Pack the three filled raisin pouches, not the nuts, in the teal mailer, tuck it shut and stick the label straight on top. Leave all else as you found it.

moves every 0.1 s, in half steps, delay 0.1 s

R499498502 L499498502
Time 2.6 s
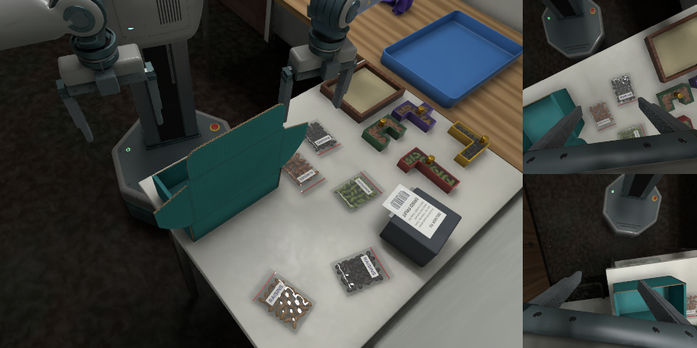C555 R440649376500600500593500537128e357596366 L539659402500600500593500537128e586603472

L517486494494500498500
L546466479485500494500
L574442462474500490500
L592428445463500486500
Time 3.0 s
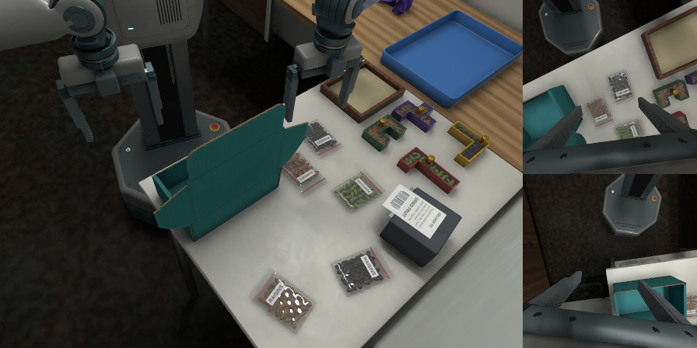C555 R440649376500600500593500537128e357596365 L545654399502600493593500537128e587602475

L588418427456500481500
L573416410450500479500e502484518
L541412394450500479500e492478493
L506412384450500479500
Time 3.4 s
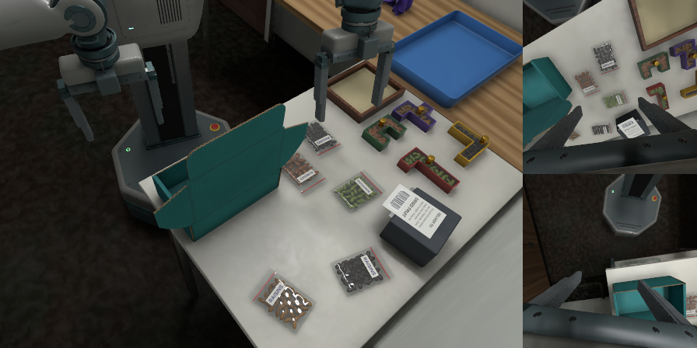C555 R440649376500600500593500537128e357596366 L559641385513594467593500537128e588600480

L477418386456500481500
L464426398463500484500
L468446428474500490500
L479470460
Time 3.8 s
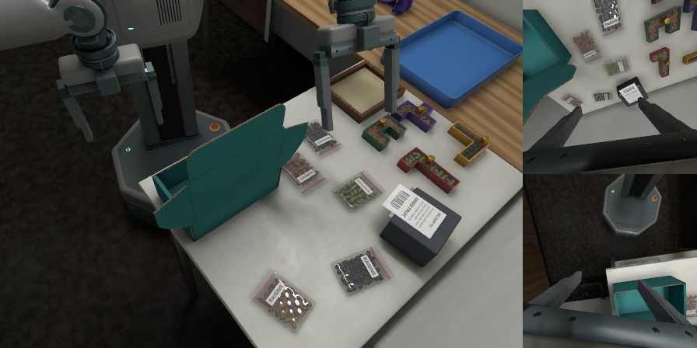C555 R440649376500600500593500537128e357596366 L555628367521583448593500537128e584596471

hold
L496496499
hold
hold
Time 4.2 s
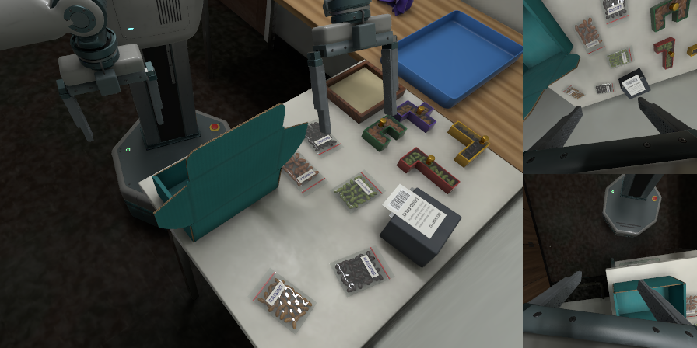C555 R440649376500600500593500537128e357596365 L554627365522581445593500537128e584595470

hold
hold
L497498503
L496496505
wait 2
L499498502
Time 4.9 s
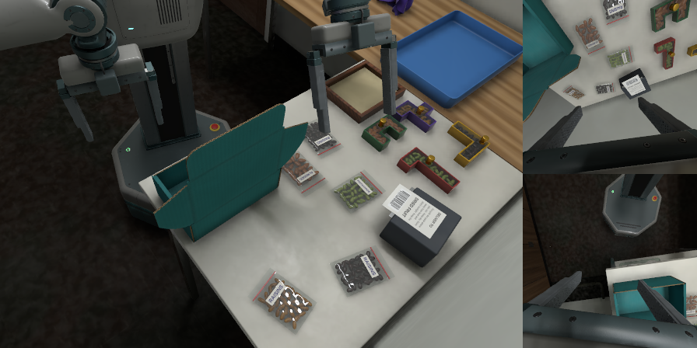C555 R440649376500600500593500537128e357596366 L553627365522581445593500537128e584595471

hold
B501499501
B504494505
B511484513
R496500499 B518472521
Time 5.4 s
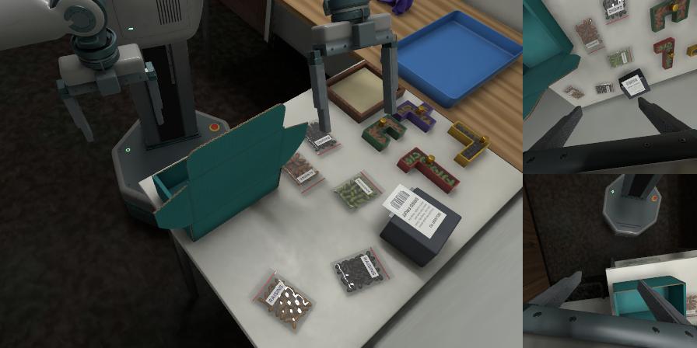C555 R441649375500600500593500538128e358596362 L554627366522581445592501538128e582595470

B525461529
B531454535
B536449540
B538446542
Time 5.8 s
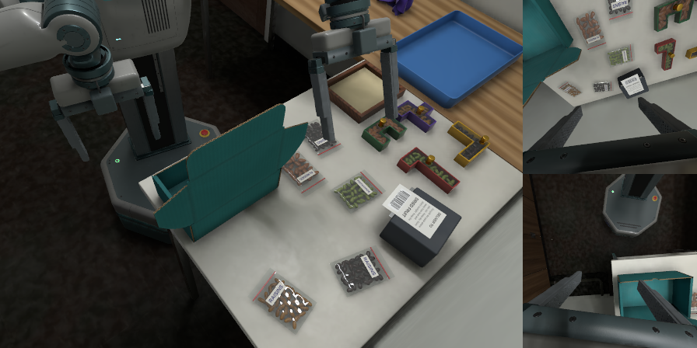C555 R441649360500600500589500546128e360596338 L554627360527581448589500546128e573595467

B537446543
B536448542
B533452538
B528458532
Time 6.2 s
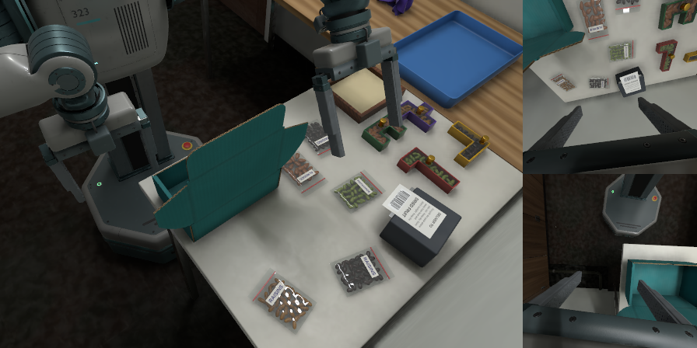C555 R444649340500600500583500556128e367596309 L557627354533581451582500557128e563595463

B522467525
B515477518
B508489510
hold
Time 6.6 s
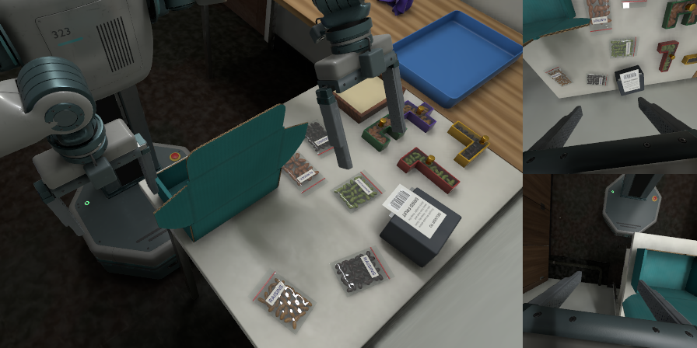C555 R447649328500600500579500562128e371596295 L558627350536581454579500562128e558595460

hold
hold
hold
hold
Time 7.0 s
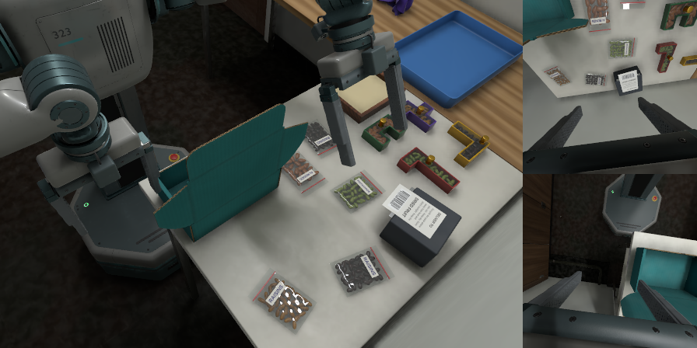C555 R448649329500600500578500562128e371596295 L559626352536581454578501562128e558595461

hold
hold
hold
L498528478519524490464
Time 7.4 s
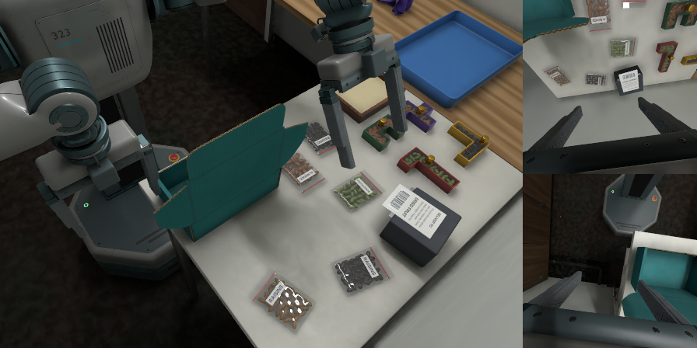C555 R447649329500600500578500562128e371596295 L559627351536581454578500562128e558595460

L498560450540548479500
L497584428560572472500
L498584422568584468500
L496574426570592473500
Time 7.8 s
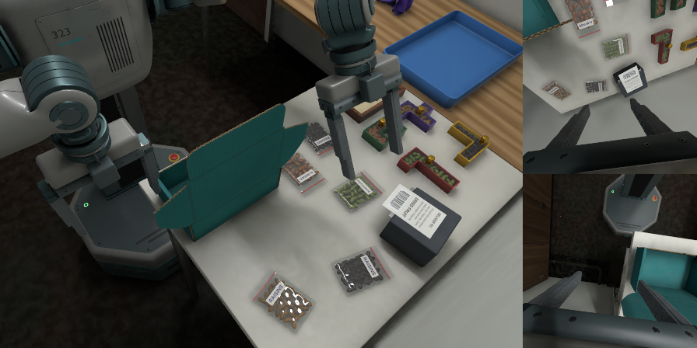C555 R447649329500600500579500562128e371596295 L559637343534587464591479535092e555596445

L495568430571598478500e449498365
L496562432568600483500
L496562432567602487500
L497566435562598494500
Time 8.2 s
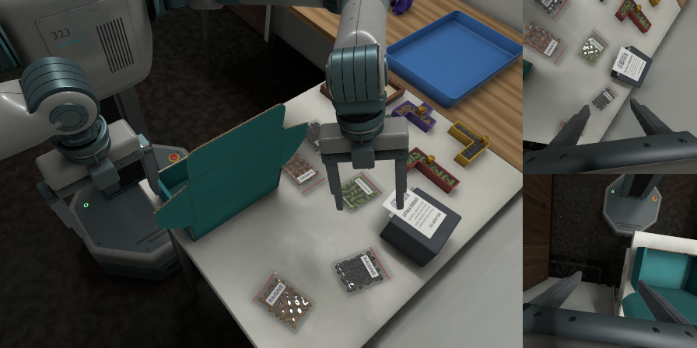C555 R447649329500600500578500562128e371595295 L559649330530594484589467469092e546596422

L498568437560594499500
L503578448554588504500
L507586460548584508500
L507572477536562507500
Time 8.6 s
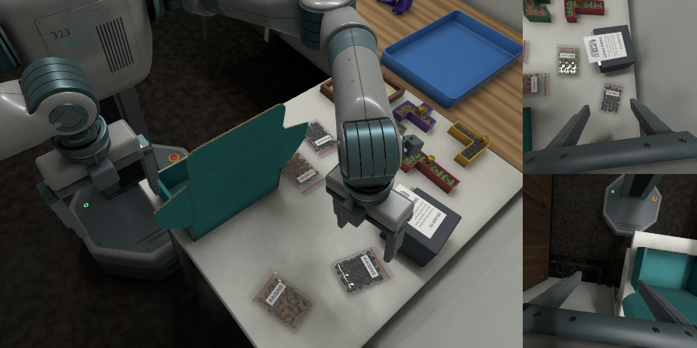C555 R447649329500600500578500562128e371595295 L559662319525597503556488418092e531604400

L506542490
L503514499506512500500
hold
hold
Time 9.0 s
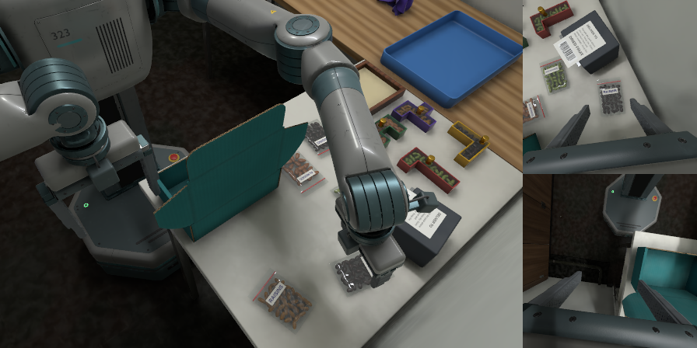C555 R447649329500600500578500562128e371595295 L560669317524597510538500407092e526608394

L509526505
L517556506
L522580509
L522582509e500546494
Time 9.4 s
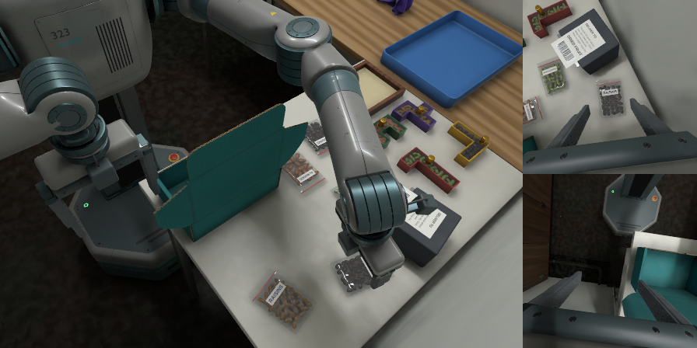C555 R447649329500600500578500562128e371596295 L561675317524597510538500407092e527612394

L518570509
L514554508
L509532505
L502514505
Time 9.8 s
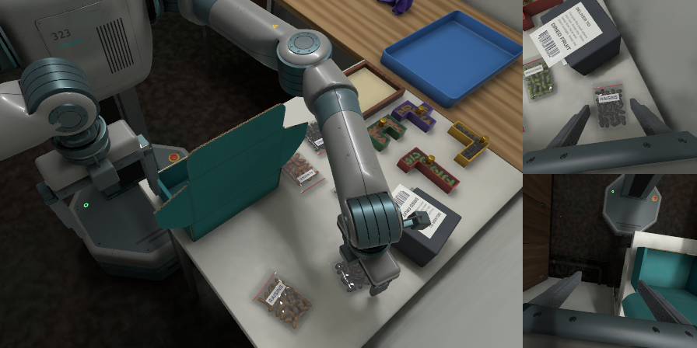C555 R447649329500600500579500562128e371596295 L565687318524597510538500407092e528618394

hold
hold
hold
hold
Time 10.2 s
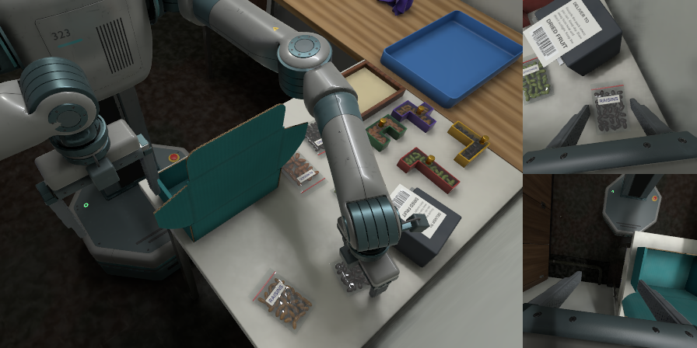C555 R447649329500600500578500562128e371596295 L565688318524597510538500407092e528618395

hold
L499498504
L500498506
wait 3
L499498504500500500481
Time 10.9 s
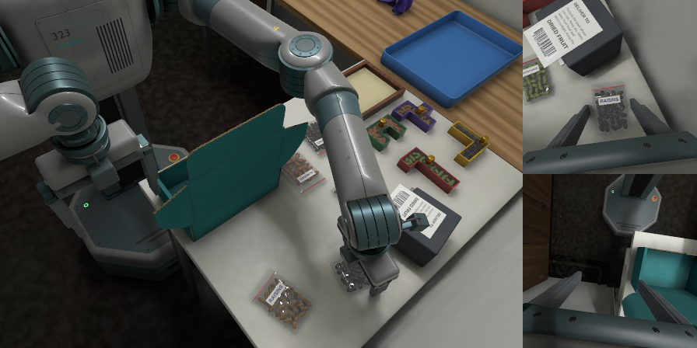C555 R447649329500600500578500562128e371596295 L565688318524597510538500407092e529618395

hold
hold
hold
L499490502
L499456502500500500497
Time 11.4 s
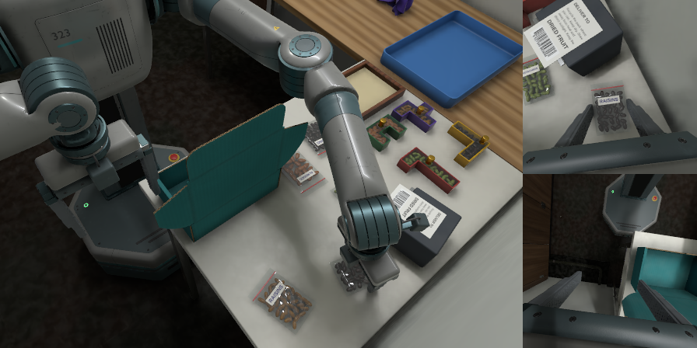C555 R447649329500600500578500562128e371596295 L565688318524597510538500407075e529618395

L499416508
L501392537500504500500
L506392573499508502500e562430577
L512410609499516502500e591436620
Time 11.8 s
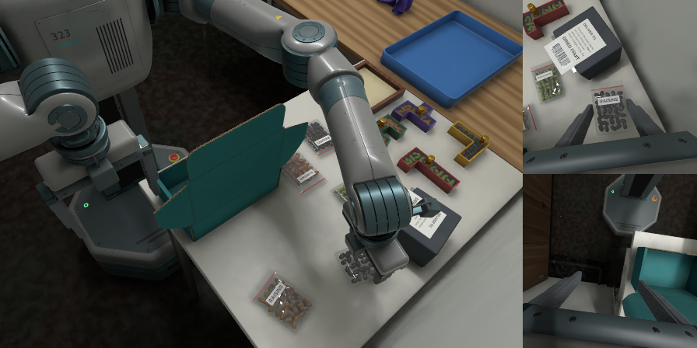C555 R447649328500600500578500562128e371596295 L565673322524597509536500407075e533609401

L512424631500522504500
L505438643500530504500
L497446647500532506500
L488452650500536504500
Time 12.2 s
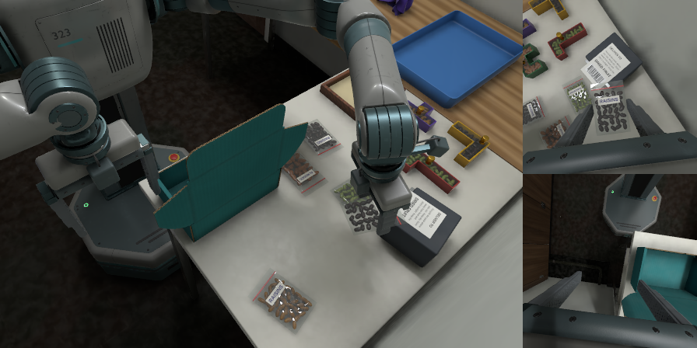C555 R447649329500600500578500562128e371596295 L567661345524597505521500402075e549601427

L481456651502538505500e552480655
L471460649502540505500
L461462646502540505500
L448468643502542505500
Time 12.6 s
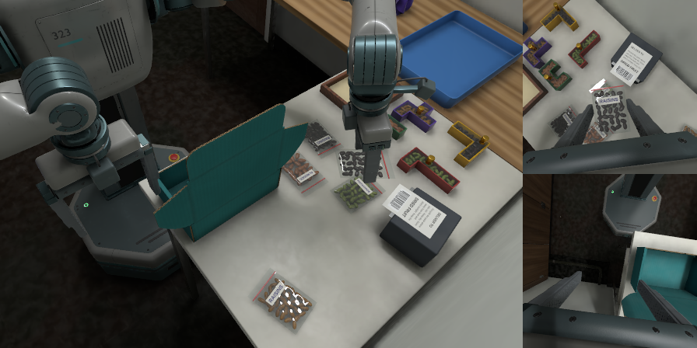C555 R447649329500600500578500562128e371596295 L563654370523597499498500400075e558598454

L436472640500542504500
L421476633501544503500e507506627
L406478623501544503500e500502611
L386484602501544503500e496498584
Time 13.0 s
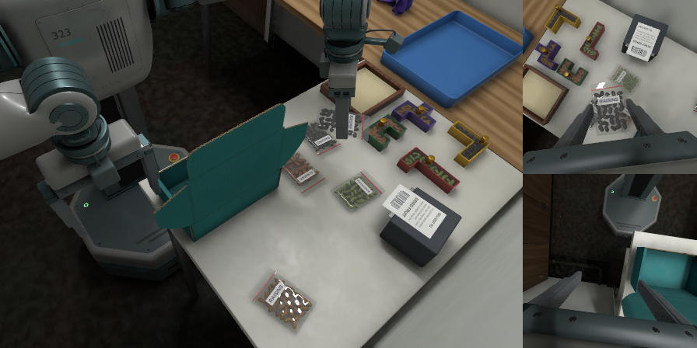C555 R448649329500600500578500562128e371596295 L551650392521597493473499404075e560599477

L370492577501544503500e496496550
L357502537500544500500e496486499
L351510499500542500500e497478445
L354516457501542498500e498470399
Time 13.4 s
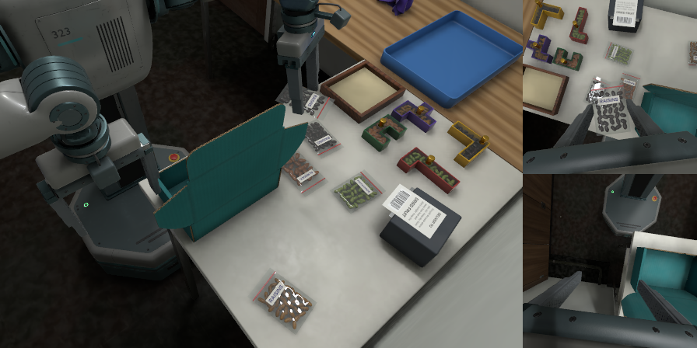C555 R447649329500600500578500562128e371596295 L529649401520597487449499414075e559597481

L363522428500540500500e490472363
L373526406500538500500e484474346
L381528397500534500500
L388530389498532499500
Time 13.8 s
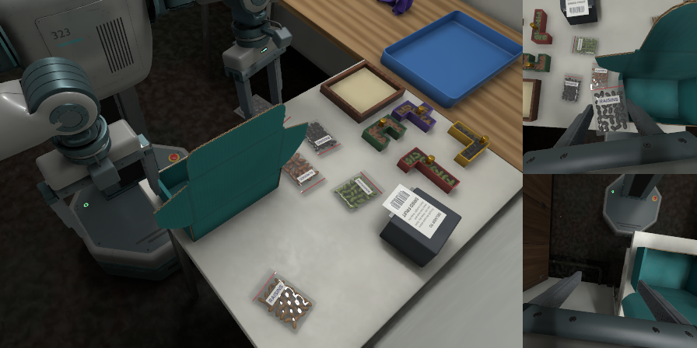C555 R447649329500600500578500562128e371596295 L507654387518597483431500427075e556591457

L396532385499528497500
L408538392496520499500
L425540405498512499500
L449532438
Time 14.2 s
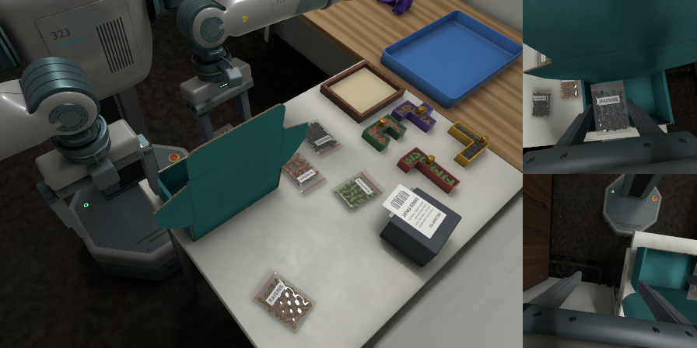C555 R447649329500600500578500562128e371596295 L491660369517597481422501437075e549592431

hold
L492504493
hold
L499498502
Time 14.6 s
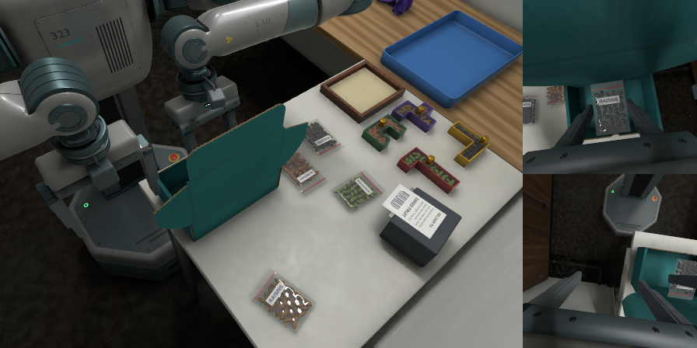C555 R447649329500600500578500562128e371596295 L488662365516597480422500437075e547593426

hold
hold
L500498500
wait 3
L500536500e504520495
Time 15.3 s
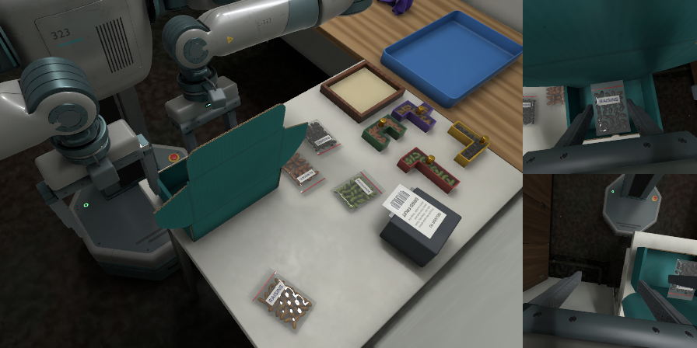C555 R447649329500600500578500562128e371596295 L488662364516597480422500438075e547594426

L500574500
L501606498
L499612497
L500598500
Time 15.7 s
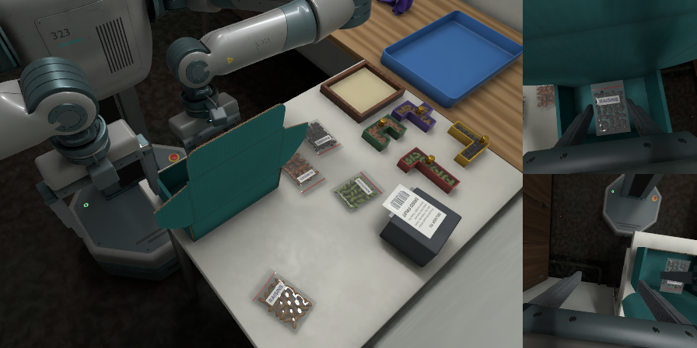C555 R447649329500600500579500562128e371596295 L489677364516597480422500437075e548603423

L497576501
L497544501
hold
L499504502
